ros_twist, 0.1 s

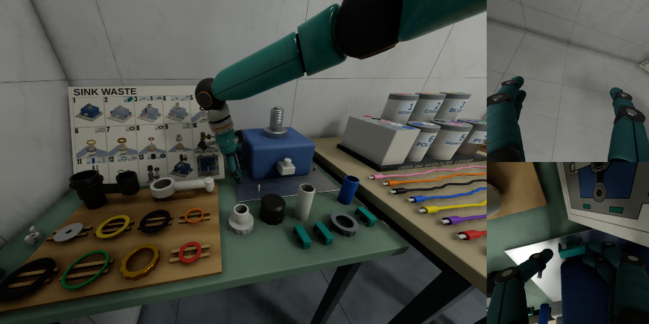R 572 -223 15, -4 -27 -96, 89 -45 9, 48, tips 0 -31 144, 12 39 146, -12 29 145. L 356 34 902, 91 40 -9, 0 -23 -97, 126, tips 0 75 145, 12 -74 147, -12 -74 147. Base. Head -27 29. Camera 186 -42 284, 78 -40 -48, -46 -89 0

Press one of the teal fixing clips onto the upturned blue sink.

right_twist: {linear: {x: -0.001, y: -0.002, z: 0.003}, angular: {x: 0.00, y: 0.00, z: 0.00}}
right_gripper: {position: 0.053}
right_thumb: {thumb_x: 0.000, thumb_y: -0.011, thumb_z: 0.009}
right_index: {index_x: 0.000, index_y: -0.020, index_z: -0.001}
right_middle: {middle_x: 0.000, middle_y: -0.041, middle_z: 0.009}
left_twist: {linear: {x: 0.000, y: 0.000, z: 0.000}, angular: {x: 0.00, y: 0.00, z: 0.00}}
left_gripper: {position: 0.126}
left_thumb: {thumb_x: 0.000, thumb_y: 0.000, thumb_z: 0.000}
left_index: {index_x: 0.000, index_y: 0.000, index_z: 0.000}
left_middle: {middle_x: 0.000, middle_y: 0.000, middle_z: 0.000}
cmd_vel: {linear: {x: 0.000, y: 0.000}, angular: {z: 0.00}}
head: {pan: 0.00, tilt: 0.00}
